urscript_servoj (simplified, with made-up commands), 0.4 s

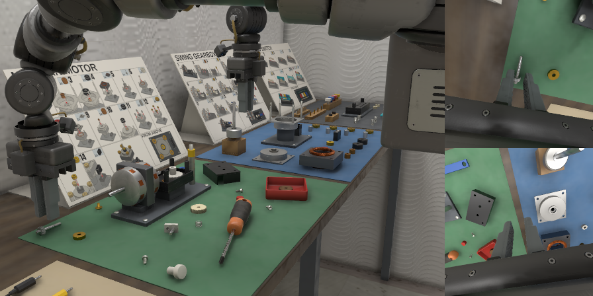R joints 115 33 -119 108 -69 15 -15, 510 -256 152, 0 0 -100, -4 -100 0, 19. L joints 96 14 -126 57 -63 23 47, 658 242 39, 0 0 -100, -100 0 0, 17. Torso joints 745. Base. Camera 57 739 345, 45 -86 -26, -89 -46 -1
right: servoj([2.0021, 0.5720, -2.0752, 1.8906, -1.2129, 0.2589, -0.2573])
right: rq_move(210)
left: servoj([1.6784, 0.2398, -2.1943, 0.9929, -1.1070, 0.4071, 0.8118])
left: rq_move(216)
set_torso([0.745])
set_base([0.000, 0.000, 0.0000])

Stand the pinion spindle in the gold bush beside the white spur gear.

right: servoj([2.0025, 0.5725, -2.0749, 1.8923, -1.2130, 0.2583, -0.2562])
left: servoj([1.6276, 0.2264, -2.2008, 0.9557, -1.0754, 0.3904, 0.7984])
set_base([0.000, 0.000, -0.0002])
